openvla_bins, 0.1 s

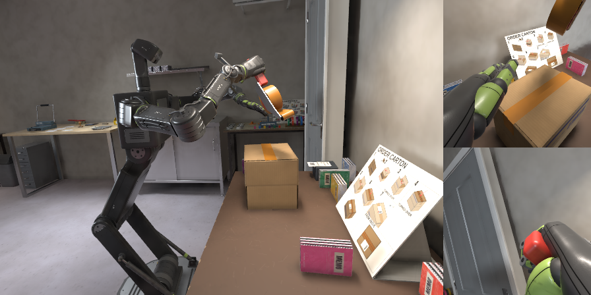R 155 -344 1166, 32 2 95, 75 -61 -25, 62, tips 15 -36 107, 21 41 65, 5 40 65, -10 31 60, -21 30 60. L 130 -153 1365, -15 92 -37, -86 7 51, 30, tips 56 -104 74, 27 -144 97, 5 -153 102, -17 -144 97, -40 -123 85. Base. Camera 528, -7 -97 -23

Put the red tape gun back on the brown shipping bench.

123 134 132 116 125 119 171 128 128 128 128 128 128 128 128 128 128 128 128 128 128 128 130 123 127 122 122 138 77 128 128 128 128 128 128 128 128 128 128 128 128 128 128 128 128 128 128
